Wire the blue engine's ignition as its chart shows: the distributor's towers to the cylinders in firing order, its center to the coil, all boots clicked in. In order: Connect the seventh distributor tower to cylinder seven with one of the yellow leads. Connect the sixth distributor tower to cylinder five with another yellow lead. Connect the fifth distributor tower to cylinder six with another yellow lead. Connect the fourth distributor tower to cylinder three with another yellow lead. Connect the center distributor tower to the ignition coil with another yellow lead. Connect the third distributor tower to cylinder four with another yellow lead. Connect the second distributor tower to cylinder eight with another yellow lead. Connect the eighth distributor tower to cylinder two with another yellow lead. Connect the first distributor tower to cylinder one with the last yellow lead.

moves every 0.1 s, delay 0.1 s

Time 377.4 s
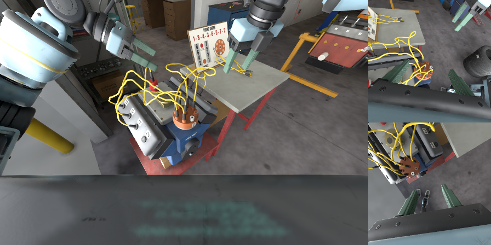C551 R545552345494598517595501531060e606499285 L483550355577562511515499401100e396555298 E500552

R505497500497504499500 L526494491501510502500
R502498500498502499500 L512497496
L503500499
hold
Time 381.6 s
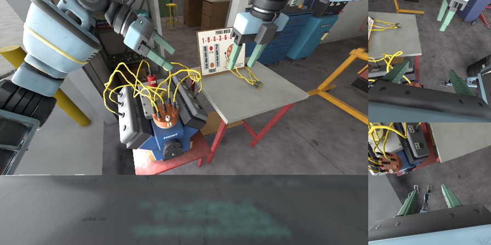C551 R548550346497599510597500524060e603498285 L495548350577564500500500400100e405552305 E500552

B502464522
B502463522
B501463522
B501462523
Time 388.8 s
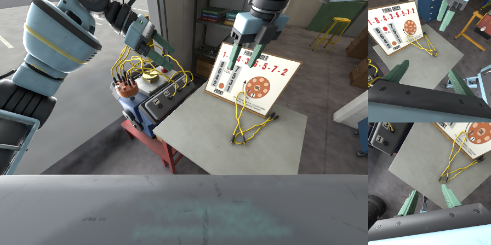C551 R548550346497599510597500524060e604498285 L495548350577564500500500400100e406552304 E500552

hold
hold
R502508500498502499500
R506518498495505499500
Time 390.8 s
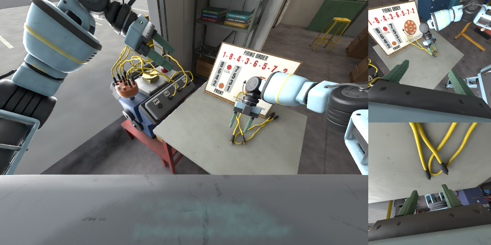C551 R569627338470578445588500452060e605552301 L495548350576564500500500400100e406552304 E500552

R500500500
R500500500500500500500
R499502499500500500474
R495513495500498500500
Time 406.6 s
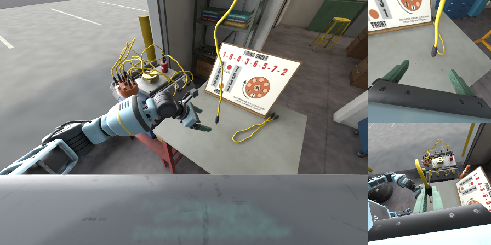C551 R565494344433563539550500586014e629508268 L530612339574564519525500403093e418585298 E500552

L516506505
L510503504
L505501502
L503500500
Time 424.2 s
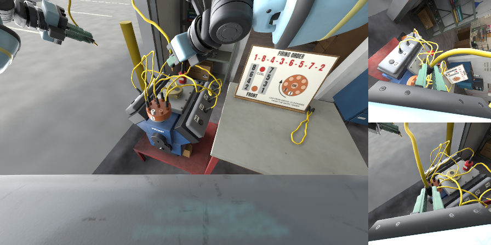C551 R493548349445564554570500571014e593498291 L410547395553558562575434498014e386547291 E500552

B510531489
B509530489
B509529489
B508527490
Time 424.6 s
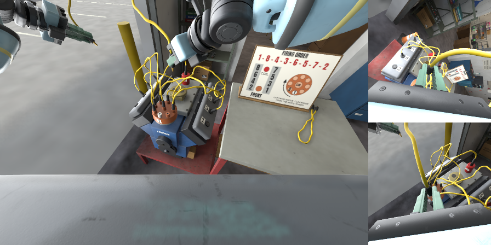C551 R493548349445564554570500571014e593498291 L410547395553558562575434498014e386547291 E500552

B508525491
B507523492
B506520493
B506518493
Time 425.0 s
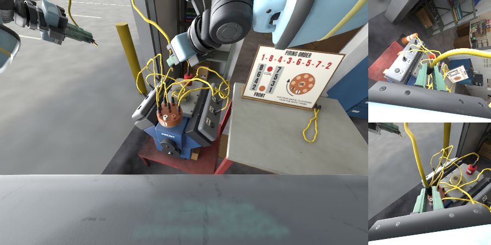C551 R493548349446564554570500571014e594498291 L410547395553558562575434498014e386547291 E500552

B505516494
B504514495
B503512496
B503510497
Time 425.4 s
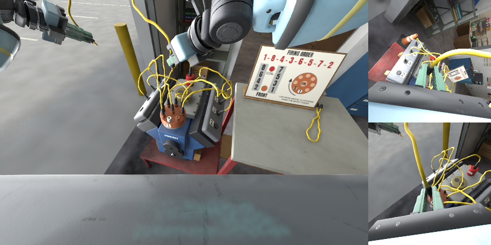C551 R493548349445564554570500571014e593498291 L410547395553558562575434498014e386547291 E500552

B503507497
B502505498
hold
hold
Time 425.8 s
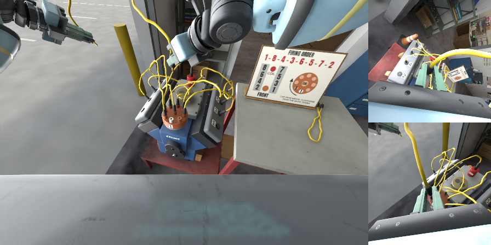C551 R493548349446564554570500571014e594498291 L410547395553558562575434498014e386547291 E500552

hold
hold
hold
hold
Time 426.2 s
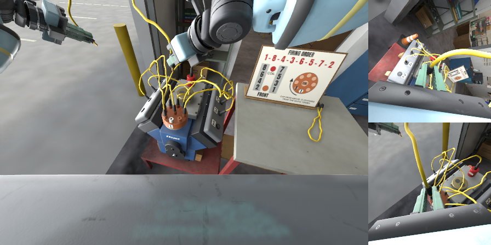C551 R493548349445564554570500571014e593498291 L410547395553558562575434498014e385547291 E500552

hold
hold
hold
R501504500 L501508500
R501510500 L502519500
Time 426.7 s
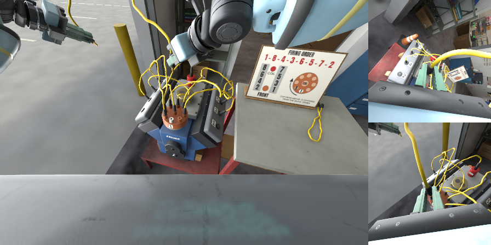C551 R493548349445564554570500571014e593498291 L410547395553558562575434498014e386547291 E500552

R502520500 L503535501
R503527500 L504546502
R504535500500501500500e502515509 L505554501
R505539500e502520511 L506556501
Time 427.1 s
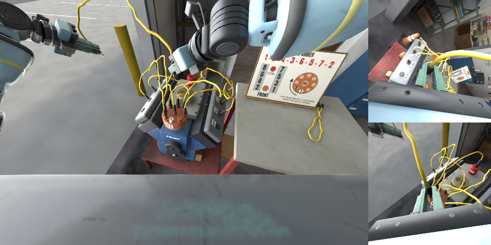C551 R494555349446564554570500571014e594501293 L411561396553558562575434498014e384555289 E500552

R505542500e503526513 L506557501
R506542500e504527512 L506558501
R505542500500501500500 L506559501
R505540500 L506557501
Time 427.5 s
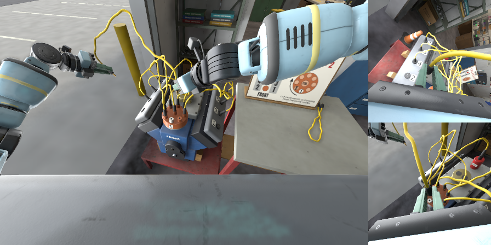C551 R496573349446564554571500570014e595511298 L413586396553558562575434498014e384567286 E500552

R504538500 L506558501
R503535500 L506557501e512521500
R502530500 L508553500e513519501
R501527499 L510548499500500500500e514518501
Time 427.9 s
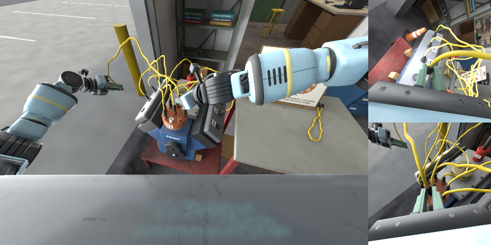C551 R498589349446564555572500570014e597525302 L416611396554558562575434497014e389577285 E500552

R501525499 L514539497
R501525500 L518531495
R501521500e498516503 L519526495
R500518500 L518522495
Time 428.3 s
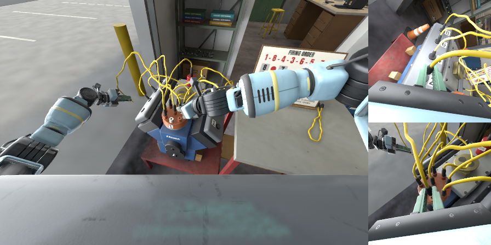C551 R498600349446564555572500570014e597535304 L422628395554558562575434497014e394585284 E500552

R500513500 L514516496
R500508500 L510510497
R500503500 L505505498
hold
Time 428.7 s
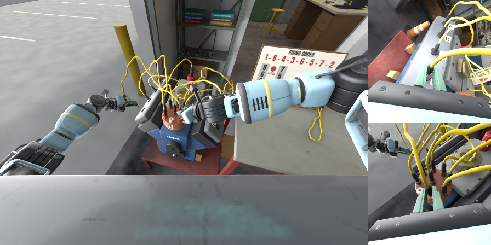C551 R498606349446564555572500570014e596539305 L428636393553558562575434497014e396589283 E500552

hold
hold
hold
hold
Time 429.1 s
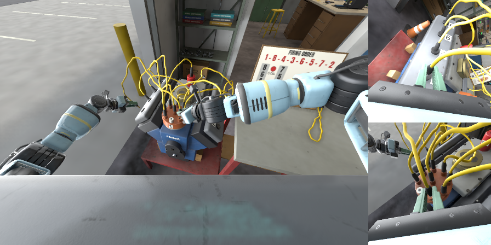C551 R498606349446564555572500570014e596539305 L429636392554558562575434497014e396589283 E500552

hold
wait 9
L501501500
R498501499 L504505499500501501500
R497503498500500501500 L508509498499502501500
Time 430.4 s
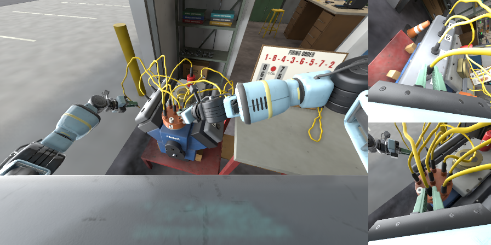C551 R498606349446564555572500570014e596539305 L429636392554558562575434497014e396589283 E500552

R497504499 L507508498
R499504500 L505505499
R500504500 L504504499
R500506499 L504504499
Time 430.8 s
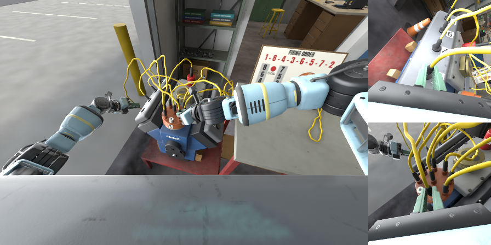C551 R497608348446564555572501570014e596541305 L431639392554559560575434496014e398590283 E500552

R500506500 L504504499
R500506500 L503504499
L503503499
hold
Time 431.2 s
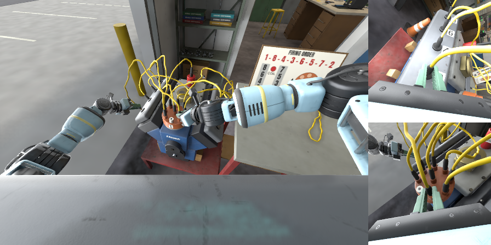C551 R497610349446563555572501570014e596544305 L433641392554558561575434496014e399591283 E500552

L502502499
hold
hold
R500505499 L503504499
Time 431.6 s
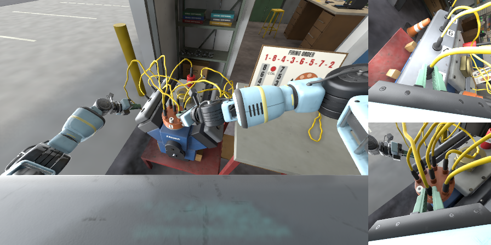C551 R497610349446563555572501570014e596544305 L433641392554558561575434497014e399591283 E500552

R500509499 L506506498
R501511499 L507508498
R501511499 L507508498
R500514500499500499500 L509510497
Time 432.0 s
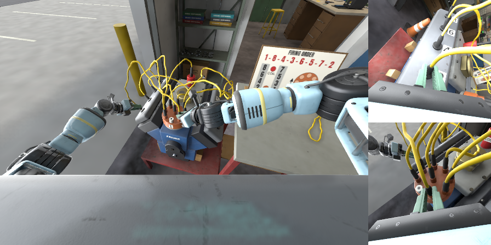C551 R497612349445562556572500570014e596546305 L433642392553558561575434496014e399592284 E500552

R500516500 L510512497
L510512497
R500513500
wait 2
R500508500e495495502 L505506499
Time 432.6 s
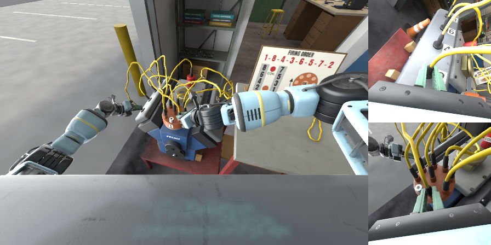C551 R497613349445561557572500570014e596548306 L434643392553557562575434496014e400593284 E500552

R500504500 L503503499
R500501500 L501500500
R501499500 L500499500
R501498500
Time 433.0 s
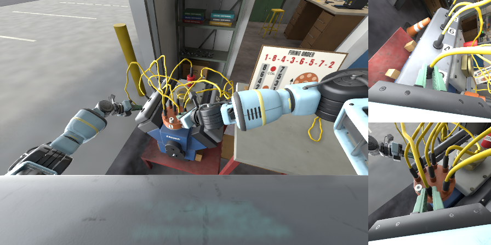C551 R497613349445563556572500570014e596546305 L434643391554558561575434497014e399592283 E500552

L499498500
hold
R501498499
hold
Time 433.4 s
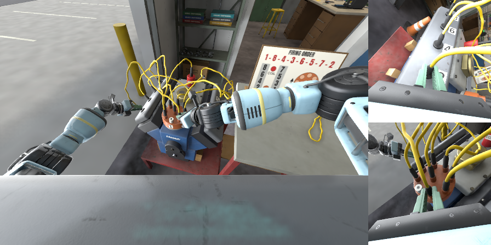C551 R497613348446563555572501570014e595545305 L434643391554559560575434497014e399592283 E500552

L499498500500500500500
R501498499500500500510 L499499500500500500510
R501499499500500500506 L500499500500500500505
R501501499500500500507 L501501499500500500514
R500504500
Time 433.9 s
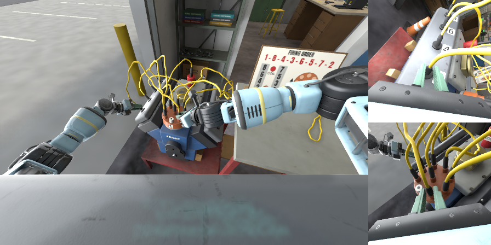C551 R497612349446563555572500570022e595545306 L434642392554559560576435496020e400592284 E500552

hold
hold
hold
R501500499 L498499498
R502498498 L494495495
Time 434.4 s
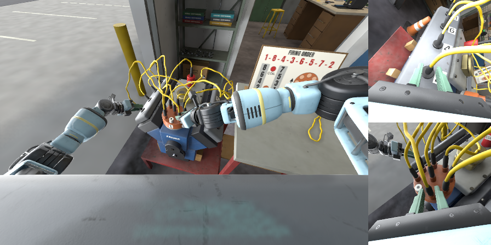C551 R497613349446563555572500570026e595546305 L434643391554559560576435496032e400592284 E500552

R504494496 L489489490
R506490493 L484483486
R508487491 L479477485502502502500
R510484490 L475472488505504505500e473485486
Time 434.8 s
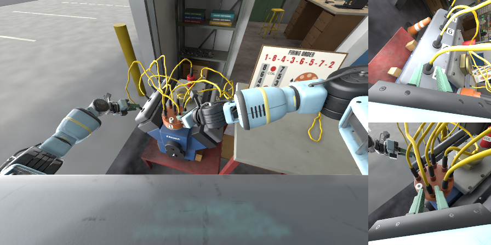C551 R499610347446563555572500570026e598544304 L430638387554559560576435497032e393591279 E500552

R511481490 L473468492507507507500
R510479490 L472464496509510510500
R508476492e510480494 L476461499510511511500
R506473494500500501500e508477493 L483456500510511510500
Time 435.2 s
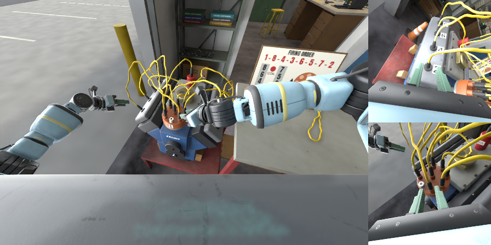C551 R503602343446563555572500570026e603538302 L419625384553559561581444483032e383584274 E500552

R506471495501500501500e508477492 L491454499508509509500
R505468495e507476491 L497450500507508508500
R504469496501500501500e506478491 L500453500507508508500
R502467498 L500450500507508508500
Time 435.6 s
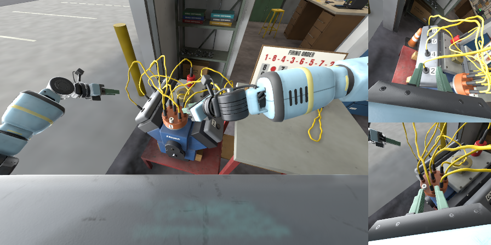C551 R506590340445562556572500570026e607528298 L414605384554558561584459465032e378576274 E500552

R501467499501500501500 L500450500507507508500
R501468500501499501540 L500451500507507508500
R502470502501497501540 L502452499507508508500
R503471504501494501540e505476486 L507454498506509508508
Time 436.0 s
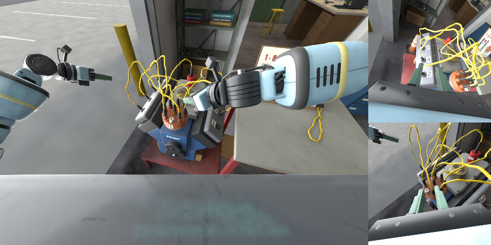C551 R506576339444560557571500570028e609519294 L414583384554558561583474451032e376568276 E500552

R505476505500491500540e504473484 L516463496502512509500
R508482505499488499540e500469482 L527473494499515510500
R509484506499487499529e496468482 L532481493497515510500
R508487507500489500500e497478487 L530488493497513509500
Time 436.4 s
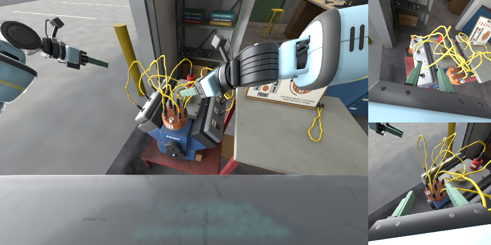C551 R509565341437560549562500579086e611507287 L420567382556563554576487436040e378561282 E500552

R506490506500491500500e505498495 L525493494498511507500
R505494505500492499500e513517502 L523496495497510506500
R505493505500492499500 L523493495498509506500
R507491505500490499500 L528490493498511508500
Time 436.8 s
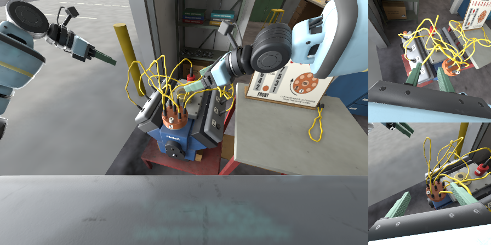C551 R512560343431561540550500586100e613505284 L432563379557571541565492424040e384556289 E500552

R511491506499485498500 L541491490497517512500
R514486509499481498500 L552486489498522516500e535474527
R516484511499480499500 L556485488499524518500e540470526
R514483510499480499500 L554484488500524518500
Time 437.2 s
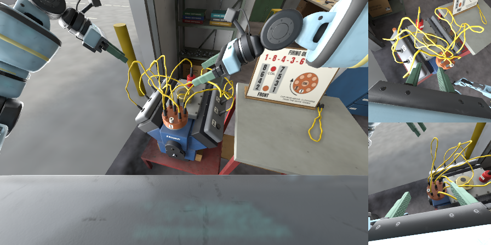C551 R516555346426563525531500595100e619519287 L449558375552582526545499411040e395549298 E500552

R512486507500482499500 L551486488501523517500
R509489506500486499500 L546486490503521514500
R507493504500491499500 L534490493503515510500
R503495502500494500500 L522494496502509507500
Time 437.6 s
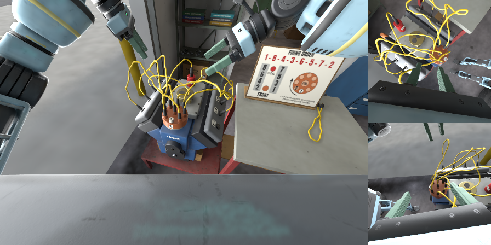C551 R521549350423564505506500600100e615525291 L470552371537592512511509401040e413537307 E500552

R501498501 L509498498501504503500
hold
hold
L500499500500500500500
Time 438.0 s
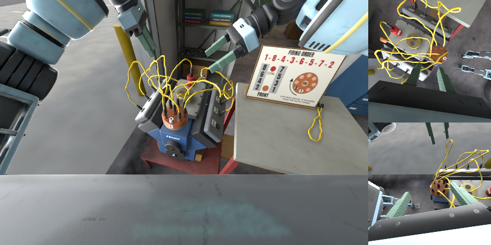C551 R522548351423564500500500600100e614526293 L476550369532594511502511401040e419535308 E500552

hold
hold
B501498498
B501495495
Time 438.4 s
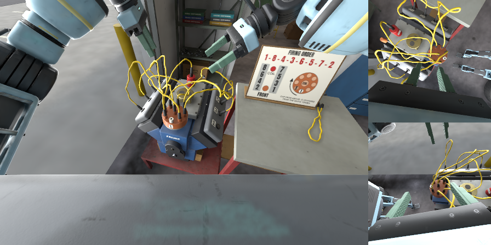C551 R522548351423564501501500600100e614526293 L476550369532594511502511401040e419535308 E500552

B502492492
B503489490
B504486487
B505484484
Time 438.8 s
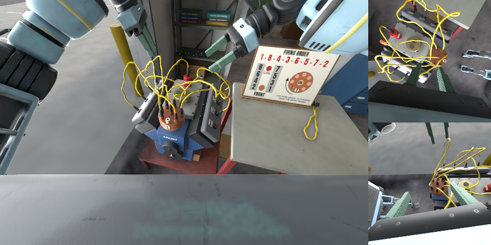C551 R522548351423564501501500600100e614526293 L476550369532594511502511401040e419535308 E500552

B506481481
B506478479
B507475476
B508473474
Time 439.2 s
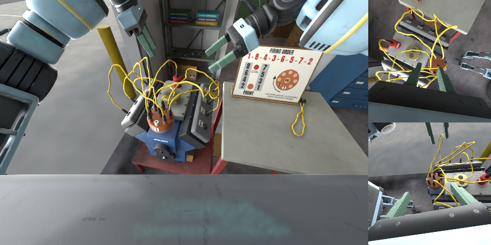C551 R522548351423564501501500600100e615525293 L476550369532594511502511401040e420535308 E500552

B508471472
B508469470
B509468468
B509466466
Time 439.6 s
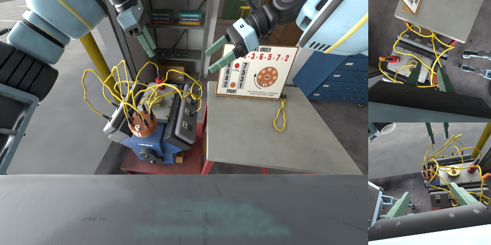C551 R522548351423564501501500600100e615525292 L476550369532594511502511401040e419535308 E500552

B510464465
B510463464
B510461463
B510460461
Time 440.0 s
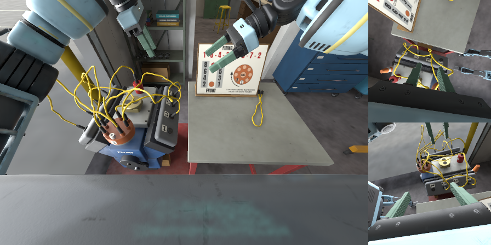C551 R522548351423564501501500600100e614525292 L476550369532594511502511401040e419535308 E500552

B511460461
B511460461
B511460461
B511460461
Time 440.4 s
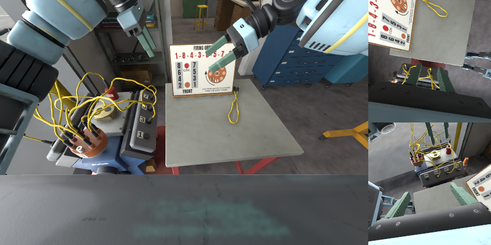C551 R522548351423564501501500600100e614526293 L476550369532594511502511401040e419535308 E500552

B511460461
B510461461
B510461462
B510462463
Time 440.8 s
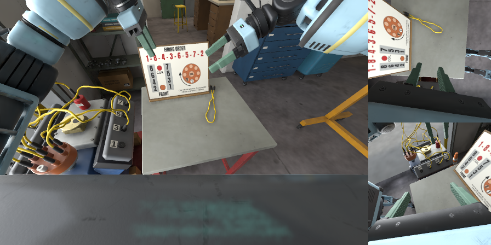C551 R522548351423564501501500600100e614525292 L476550369532594511502511401040e419534308 E500552

B510463465
B510465466
B509467468
B508468469
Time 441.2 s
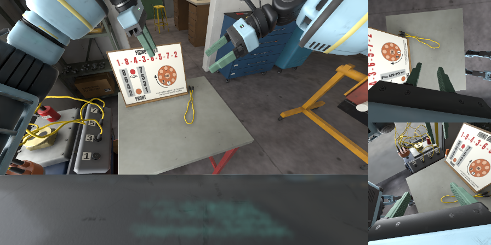C551 R522548351423564501501500600100e614526293 L476550369532594511502511401040e419535308 E500552

B508470471
B508472473
B507475475
B507477477
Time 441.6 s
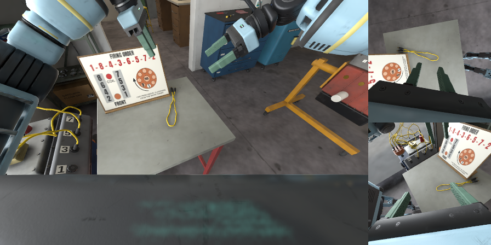C551 R522548351423564501501500600100e614526293 L476550369532594511502511401040e419535308 E500552

B506480480
B505483483
B504485486
B503488488
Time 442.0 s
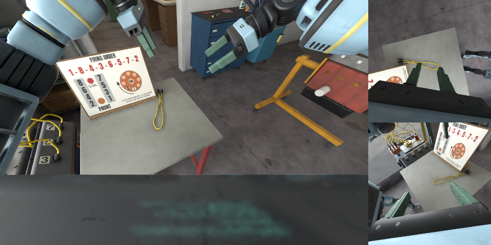C551 R522548351423564501501500600100e614526293 L476550369532594511502511401040e419535308 E500552

B503491491
B502494494
hold
hold
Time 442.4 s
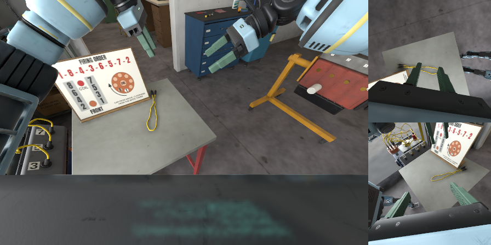C551 R522548351423564501501500600100e614526293 L476550369532594511502511401040e419535308 E500552

hold
L499500500
hold
hold
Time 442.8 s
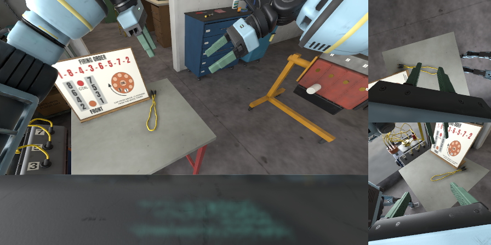C551 R522548351423564501501500600100e614526293 L476550369532594511502511401040e419535308 E500552

hold
hold
L497507500500504502500
L494516501500509505500
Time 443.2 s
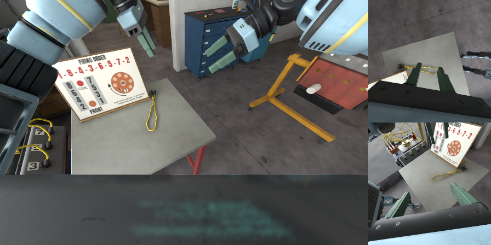C551 R522548351423564501501500600100e614525293 L476550370532594511502511401040e419535308 E500552

L490528503500515509500
L487538504500521513500
L484544504501525515500
L483545505503526515500
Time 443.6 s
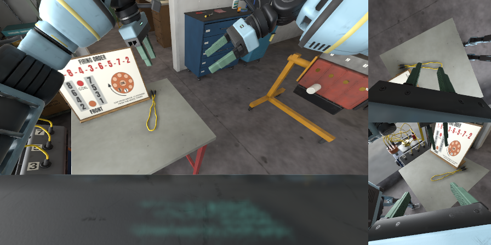C551 R522548351423564501501500600100e614526293 L472561370522598505479510403040e420538309 E500552

L482546506505526514500
L483546506506526514500
L483546507508526514500e488516496
L483545508509527513500e484516495
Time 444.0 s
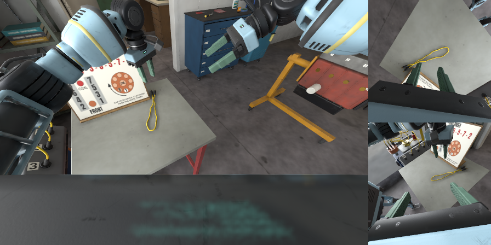C551 R522548351423564501501500600100e614525293 L464581373502600507442507419040e419545309 E500552

L483544509510527512500e482518493
L485546509511526510500e480521492
L485543510512526509500
L485544509513526508500
